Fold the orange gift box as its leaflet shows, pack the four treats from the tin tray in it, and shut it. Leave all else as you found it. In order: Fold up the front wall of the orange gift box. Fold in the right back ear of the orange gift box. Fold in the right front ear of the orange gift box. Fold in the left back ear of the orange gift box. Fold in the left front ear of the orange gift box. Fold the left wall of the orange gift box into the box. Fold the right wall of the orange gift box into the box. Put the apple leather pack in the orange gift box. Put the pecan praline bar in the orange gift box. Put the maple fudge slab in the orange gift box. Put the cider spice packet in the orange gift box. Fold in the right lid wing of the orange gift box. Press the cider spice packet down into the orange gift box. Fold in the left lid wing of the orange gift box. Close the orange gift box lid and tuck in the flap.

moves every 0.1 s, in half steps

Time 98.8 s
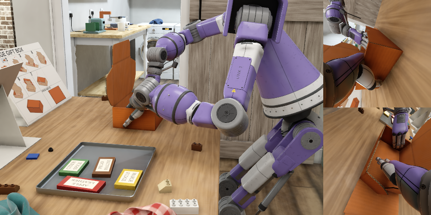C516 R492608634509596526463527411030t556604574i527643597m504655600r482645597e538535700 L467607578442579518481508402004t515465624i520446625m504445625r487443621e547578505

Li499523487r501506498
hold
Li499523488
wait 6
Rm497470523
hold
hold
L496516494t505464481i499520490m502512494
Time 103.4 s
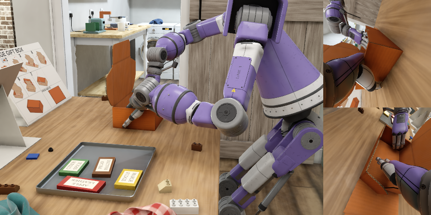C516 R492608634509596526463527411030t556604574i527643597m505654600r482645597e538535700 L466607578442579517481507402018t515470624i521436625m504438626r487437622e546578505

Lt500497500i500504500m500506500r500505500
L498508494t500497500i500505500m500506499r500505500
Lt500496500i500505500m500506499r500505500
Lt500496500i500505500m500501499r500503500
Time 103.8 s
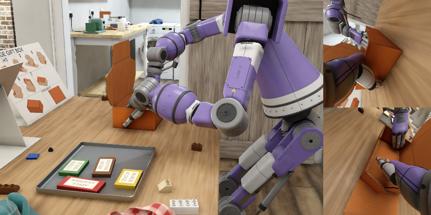C516 R492608634509596526463527411030t556604574i527643597m505655600r482645597e538535700 L467607578442579518481508402008t515467624i521443625m504444626r487443622e546578505

Lt500501500i500505500r500500499
Rm497471523 Li500505500
Lt500499500i500503500r500501499
Lt501482495i499508496m500505498
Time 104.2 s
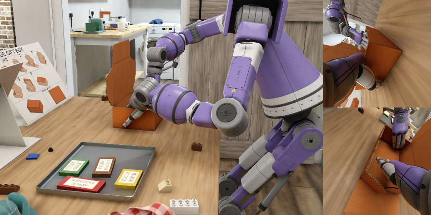C516 R492608634509596526463527411030t556604574i527643597m505655600r482645597e538535700 L467607578442579518480508402007t515467624i521445626m504443625r487442621e546578505

Lt504468486i498517491m500509496r501504499
Lt506459477i498523487m501512494r501506498
Lt505463481i500521489
L496514496t504471487i501516493m500508496
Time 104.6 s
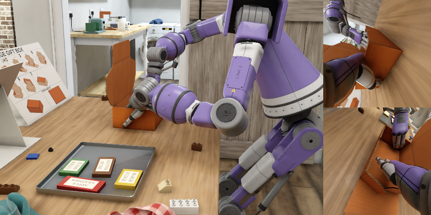C516 R492608634509596526463527411030t556604574i527643597m504654600r482645597e538535700 L466607578442579517481507402003t515464624i520446625m505445625r488443621e546578505

L498522496t503476490i500513494m499507497r500504498
L498530494t503478491i501512495m499505498r500503499
L496536494t503481493i502510496
L498538494t502483494i501509497m501504499r501502499
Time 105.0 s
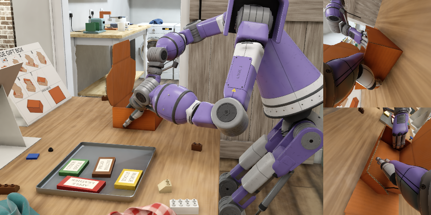C516 R493608634509596526463527411030t556604574i527643597m503655600r482645597e538535700 L467608578442580517481508402004t514465624i521446625m504445625r487443621e546578505

Lt502484495i500508497
Rm499471523 Lt502485495m500503499
Lt502486495i499507497r500501500
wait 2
L496530494t501493498i500503499m500502499
Rm500471523 L496526494t501500500i501500500m501500500r500501500
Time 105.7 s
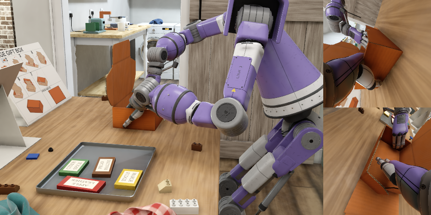C516 R492608634509596526463527411030t556604574i527643597m504655600r482645597e538535700 L467608578443580517482508402005t514465624i521446625m504444625r487442622e546578505

Lt500501500i500499500m500499500r500499500
Lt500502500i500499500m500498500r500498500
Lt500502500i500498500m500498500r500497500
Lt500502500i500497500m500497500r500497500
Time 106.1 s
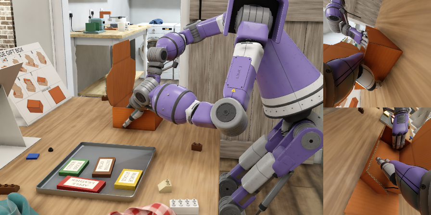C516 R492608634509596526463527411030t556604574i527643597m504655600r482645597e538535700 L467608578443580517481508402009t513468624i521444625m504442625r487441622e546578505

L496532494t501507500i500490500m500491500r500492500
L496536494t501507500i500489500m500490500r500492500
L496538494t501505500
Lr500497500
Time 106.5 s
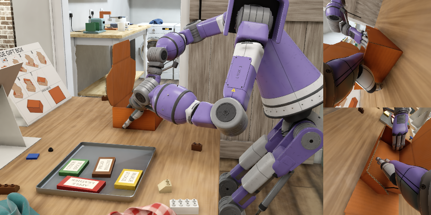C516 R492608634509596526463527411030t556604574i527643597m504655600r482645597e538535700 L467608578443581517482508402027t514474624i521433625m504432625r487432622e546578505

hold
L496534494
L496522494e516506503
L496510494
L496508494
